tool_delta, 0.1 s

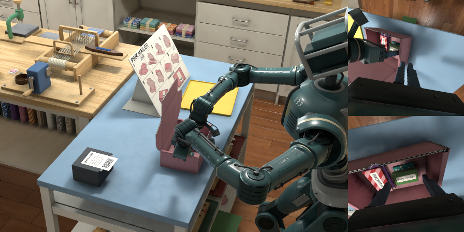R 77 1138 1485, -26 96 7, -28 -1 -96, 84. L 60 1053 1342, -1 85 53, -33 50 -80, 8. Base. Camera 1199, 1 56 83, 100 -3 0

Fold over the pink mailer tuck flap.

R489496450501500493500 L500500500500500500501 B500500500
